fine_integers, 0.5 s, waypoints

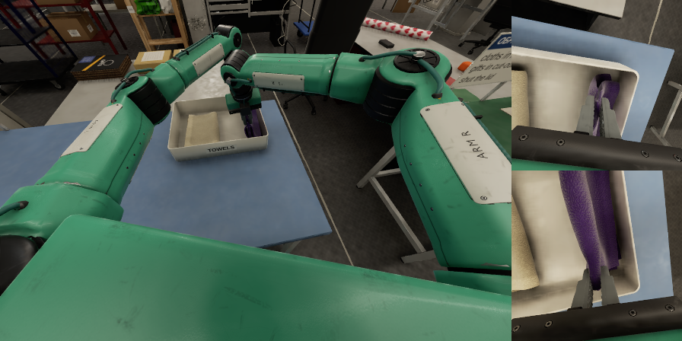R 644 137 116, 21 -6 -98, 33 -94 12, 11. L 822 203 116, 9 -12 -99, 35 -93 15, 9. Base. Head 10 55. Camera 128 14 544, 56 10 -82, 17 -98 0
64435,13691,11621,29880,5260,2950,1139,82210,20322,11615,29531,5369,964,886,0,0,0,1755,9585

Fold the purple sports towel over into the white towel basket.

64293,14074,11178,29688,5250,2915,605,82020,20663,11171,29425,5353,944,449,3,-6,-4,1751,9585
